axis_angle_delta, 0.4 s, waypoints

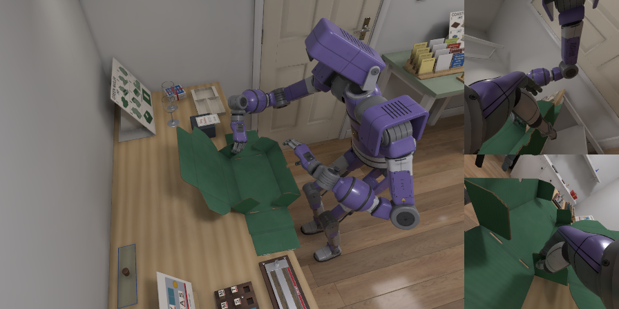R 525 -157 860, 25 0 -97, -1 100 0, 0, tips 14 41 124, 19 53 125, 2 52 124, -12 51 121. L 303 -27 902, 19 -72 -66, -18 64 -75, 88, tips 15 4 125, 21 -98 126, 4 -99 125, -12 -100 122. Base. Camera 781 787 1820, -17 -68 -71, -97 26 -2

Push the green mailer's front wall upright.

right position: -0.1 0.0 -0.2; rotation: 0.12 0.94 -0.33 1.2; gripper: 0.1; thumb: 0.5 3.4 -1.8; index: 0.1 -1.8 -0.9; middle: 0.2 -1.0 -0.5; ring: 0.0 -0.4 -0.2
left position: -3.4 -6.4 -6.9; rotation: -0.95 -0.27 0.17 9.5; gripper: 9.0; thumb: 0.0 0.2 0.0; index: 0.0 0.0 0.0; middle: 0.0 -0.1 0.0; ring: 0.0 0.0 0.0
base: 0.0 0.0 0.0
